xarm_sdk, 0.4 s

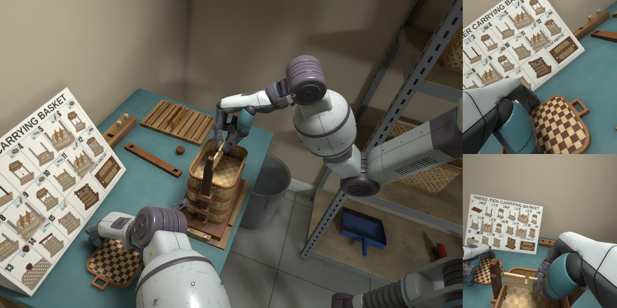R 596 -130 251, 11 33 -94, 97 -26 3, 0, tips 22 49 153, 25 68 155, 9 56 79. L 763 106 19, 5 0 -100, -99 13 -5, 119, tips 21 18 150, 30 -129 154, 5 -122 154. Base. Camera 487 456 795, 10 -71 -69, -95 -28 15
right.set_servo_cartesian([596.3, -130.1, 250.5, 178.4, -20.4, 75.7])
right.set_gripper_position(0)
right.move_thumb(21.6, 49.1, 153.0)
right.move_index(24.6, 68.3, 154.8)
right.move_middle(8.9, 55.5, 78.8)
left.set_servo_cartesian([762.7, 105.7, 19.2, -177.4, 0.4, -97.3])
left.set_gripper_position(850)
left.move_thumb(21.5, 18.1, 149.8)
left.move_index(30.1, -129.3, 153.6)
left.move_middle(5.4, -121.7, 154.5)
base.move(0.0, 0.0, 0.0)

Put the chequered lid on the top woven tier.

right.set_servo_cartesian([596.2, -130.1, 250.6, 178.4, -20.4, 75.7])
right.move_thumb(23.1, 57.9, 150.2)
right.move_index(25.9, 59.5, 151.9)
right.move_middle(8.9, 55.6, 78.7)
left.set_servo_cartesian([762.6, 105.8, 19.1, -177.4, 0.4, -97.3])
left.set_gripper_position(775)
left.move_thumb(21.3, 17.0, 150.1)
left.move_index(30.1, -124.5, 154.0)
left.move_middle(6.4, -108.1, 154.7)
base.move(-0.2, 0.0, 0.0)
